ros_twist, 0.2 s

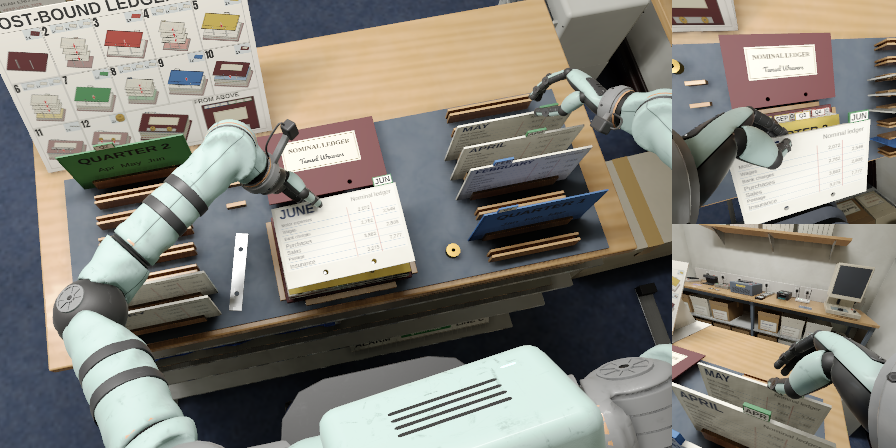R 516 -359 174, 14 61 -78, 99 -9 11, 14, tips 13 26 104, 18 52 106, 3 52 105. L 431 28 124, -60 -68 -42, -47 -12 87, 0, tips 16 -46 96, 18 -56 106, 4 -53 107. Base. Camera 57 90 1132, 32 -8 -95, -21 -98 1

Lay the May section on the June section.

right_twist: {linear: {x: 0.002, y: 0.001, z: -0.004}, angular: {x: 0.00, y: 0.00, z: 0.00}}
right_gripper: {position: 0.014}
right_thumb: {thumb_x: 0.000, thumb_y: 0.000, thumb_z: 0.000}
right_index: {index_x: 0.000, index_y: 0.000, index_z: 0.000}
right_middle: {middle_x: 0.000, middle_y: 0.000, middle_z: 0.000}
left_twist: {linear: {x: 0.001, y: -0.001, z: -0.025}, angular: {x: 0.00, y: 0.00, z: 0.00}}
left_gripper: {position: 0.000}
left_thumb: {thumb_x: 0.000, thumb_y: 0.000, thumb_z: 0.000}
left_index: {index_x: 0.000, index_y: 0.000, index_z: 0.000}
left_middle: {middle_x: 0.000, middle_y: 0.000, middle_z: 0.000}
cmd_vel: {linear: {x: 0.000, y: 0.000}, angular: {z: 0.00}}
